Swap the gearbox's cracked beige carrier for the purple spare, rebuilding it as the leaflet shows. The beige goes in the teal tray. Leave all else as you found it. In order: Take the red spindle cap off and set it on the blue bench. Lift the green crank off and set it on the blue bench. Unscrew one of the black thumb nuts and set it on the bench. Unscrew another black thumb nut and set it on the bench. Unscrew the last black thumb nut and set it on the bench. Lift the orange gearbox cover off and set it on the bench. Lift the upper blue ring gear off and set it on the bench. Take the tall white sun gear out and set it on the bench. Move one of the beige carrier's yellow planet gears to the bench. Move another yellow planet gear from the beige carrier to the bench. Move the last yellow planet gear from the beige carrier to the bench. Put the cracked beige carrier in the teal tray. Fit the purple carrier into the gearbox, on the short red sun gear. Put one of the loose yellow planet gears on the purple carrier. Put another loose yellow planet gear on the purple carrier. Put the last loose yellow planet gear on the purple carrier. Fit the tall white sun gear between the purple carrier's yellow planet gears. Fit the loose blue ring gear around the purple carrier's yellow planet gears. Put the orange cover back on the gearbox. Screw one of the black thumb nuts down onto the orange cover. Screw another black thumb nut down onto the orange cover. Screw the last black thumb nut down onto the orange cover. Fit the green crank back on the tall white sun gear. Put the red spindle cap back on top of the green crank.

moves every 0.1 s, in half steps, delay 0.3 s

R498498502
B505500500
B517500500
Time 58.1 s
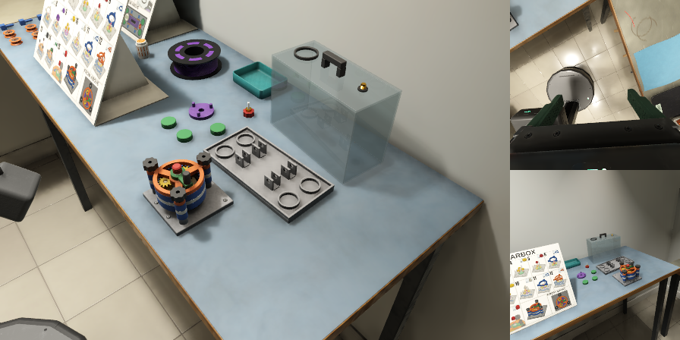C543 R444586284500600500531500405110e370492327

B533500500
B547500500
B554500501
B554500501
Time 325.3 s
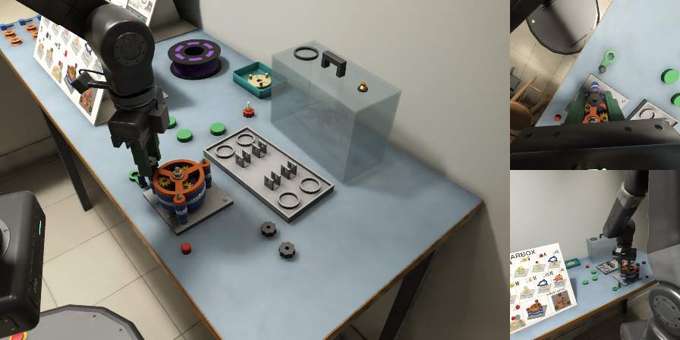C543 R454626381500600500508500600032e402493364

hold
hold
hold
hold
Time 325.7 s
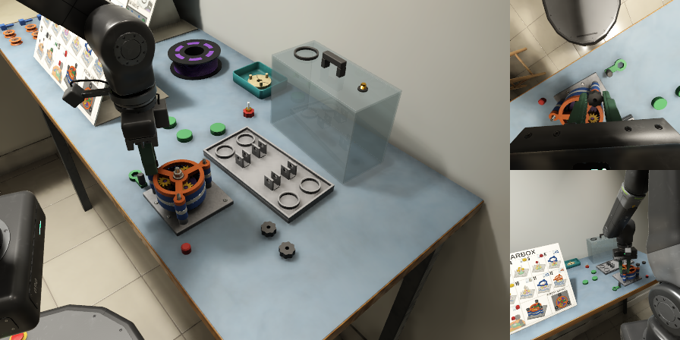C543 R455626381500600500476500597025e402493364

hold
R498498500500530500500
R498498500500562500500
R498500500500588500500
R498500500500606500500
R498500500500614500500
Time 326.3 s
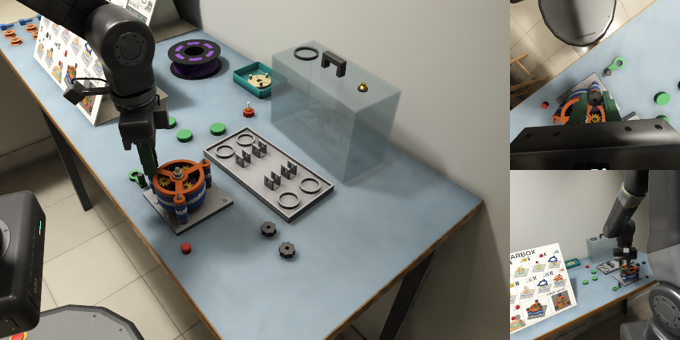C543 R455626381500600500491500600025e402493364

R498500500500616500500
R498500500500618500500
R498500500500618500500
R500500500500618500500
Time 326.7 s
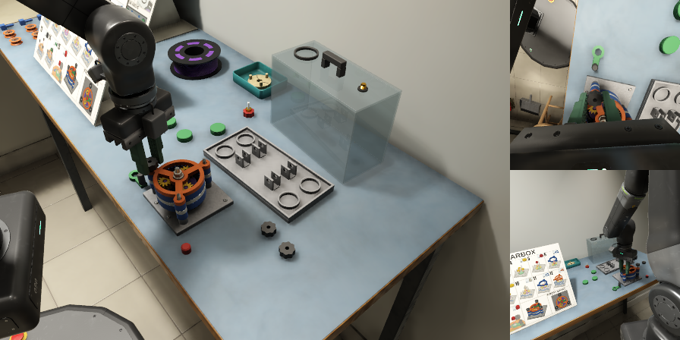C543 R455626381500600500563500577025e402493364

R500500500500616500500
R500500500500616500500
R500500500500618500500
R500500500500618500500
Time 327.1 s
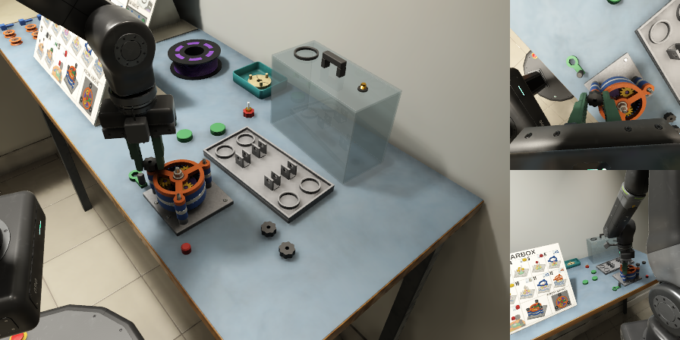C543 R455626381500600500600500501025e402493364

R500500500500616500500
R500500500500616500500
R500500500500618500500
R500500500500618500500
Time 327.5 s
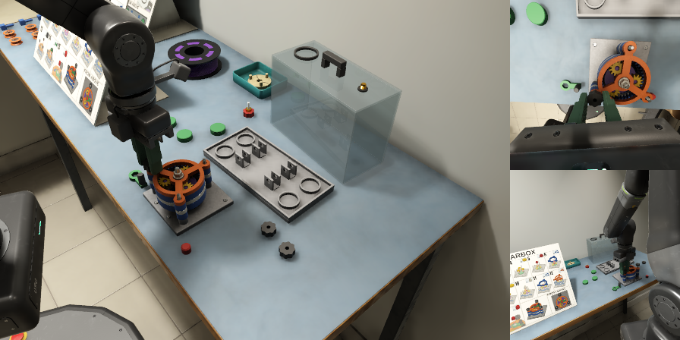C543 R454626381500600500566500425025e402493364

R500500500500616500500
R500500500500616500500
R500500500500618500500
R500500500500618500500
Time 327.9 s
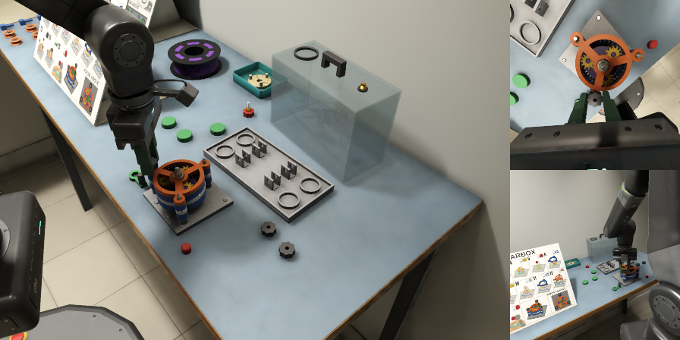C543 R454626381500600500485500401025e402493364

R500500498500618500500
R500500498500616500500
R500500498500612500500
R500500498500594500500
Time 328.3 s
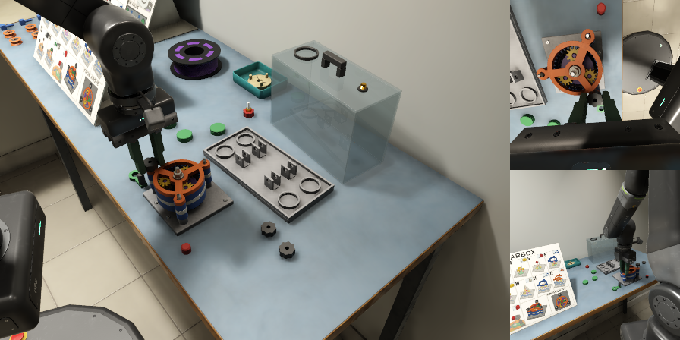C543 R454626381500600500415500447025e402493364

R500500498500568500510
R500498500500536500507
R500498500500512500500
hold
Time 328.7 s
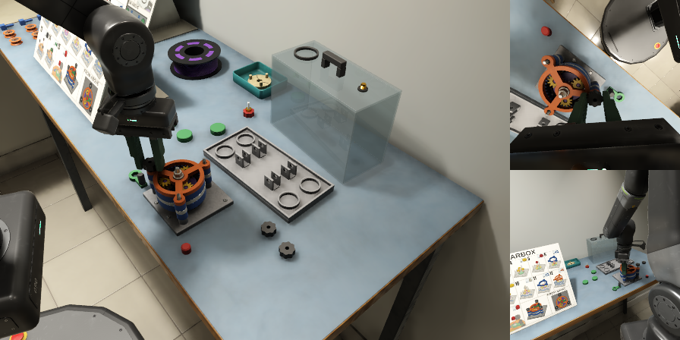C543 R455626381500600500402500519025e402493364

R498500498
R498500498
R498500500500496500500
R500500500500472500500
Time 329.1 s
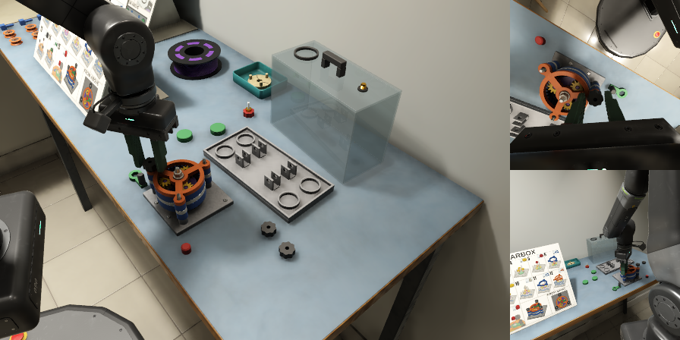C543 R455626381500600500404500529032e402493364

R500500500500442500500
R500498500500412500500
R498498500500394500500
R498500498500386500500
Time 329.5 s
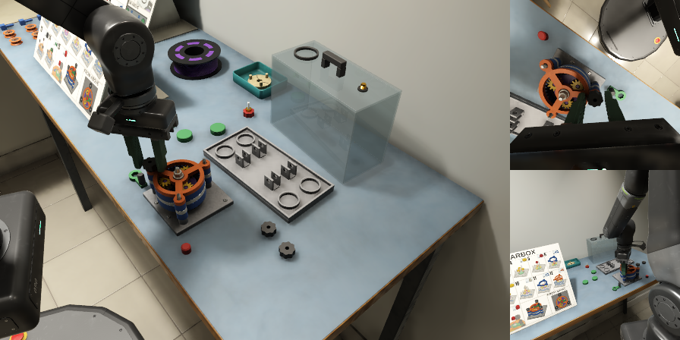C543 R455626381500600500401500515032e402493364

R498500498500384500500
R500500500500382502500
R500498500500382500500
R500500500500384500500
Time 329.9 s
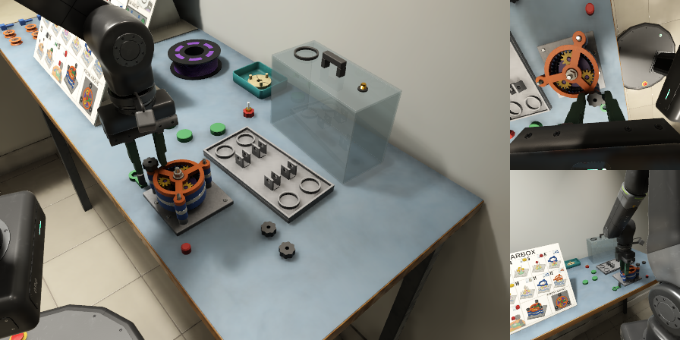C543 R455626381500600500419500441032e402493364

R498500498500384500500
R498500498500382500500
R498498498500382500500
R498498500500384500500
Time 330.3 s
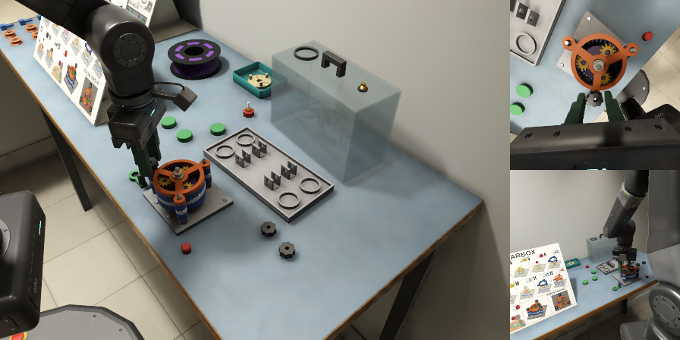C543 R455626381500600500493500400032e402493364

R500500500500384500500
R500500500500382500500
R500500500500382500500
R498498500500384500500
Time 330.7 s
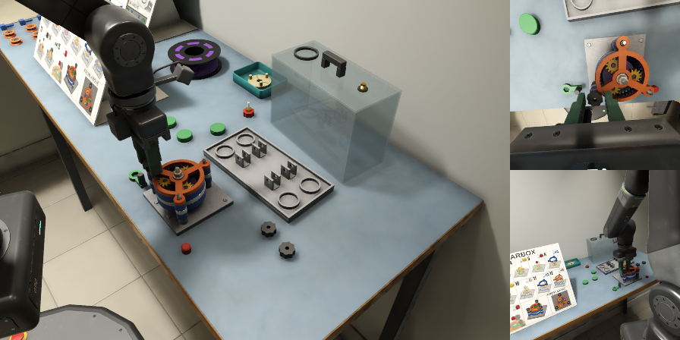C543 R454626381500600500571500430032e402493364

R498500498500384500500
R500500498500382498500
R500500500500382498500
R498498500500384500500
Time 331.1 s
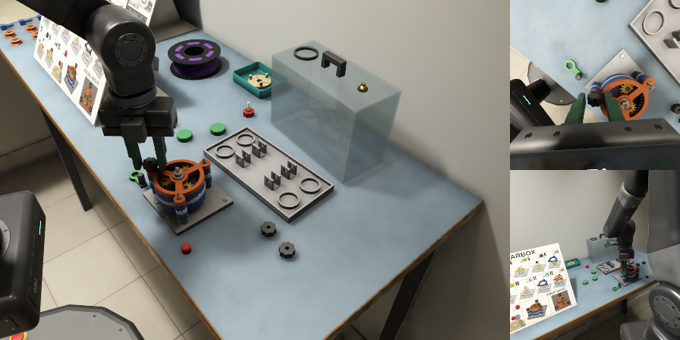C543 R454626381499600500600501509032e402493364

R498498500500384500500
R500500500500384500500
R500500500500386500500
R500500498500406500500
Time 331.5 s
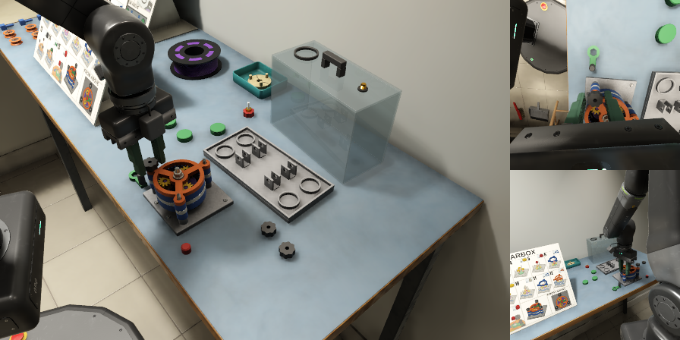C543 R454626381500600500558500582032e402493364

R500498498500432500468
R498498500500464500500
hold
hold
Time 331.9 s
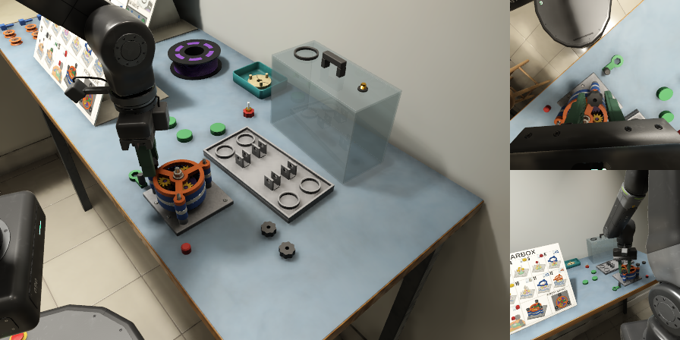C543 R455626381500600500486500599032e402493364

R500500498
hold
hold
hold
